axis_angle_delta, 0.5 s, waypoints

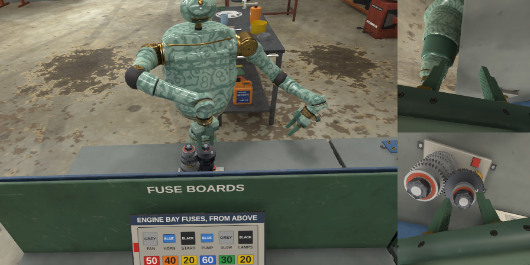R 465 -66 229, 0 0 -100, -29 96 0, 45. L 275 430 81, -15 -56 -81, 96 -27 1, 57. Base. Camera 1413 -235 1018, -79 12 -60, 18 98 -5

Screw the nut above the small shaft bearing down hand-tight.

right position: 0.0 0.0 -0.1; rotation: 0.00 -0.01 1.00 60.5
left position: 0.0 0.0 0.1
base: 0.0 0.0 0.1
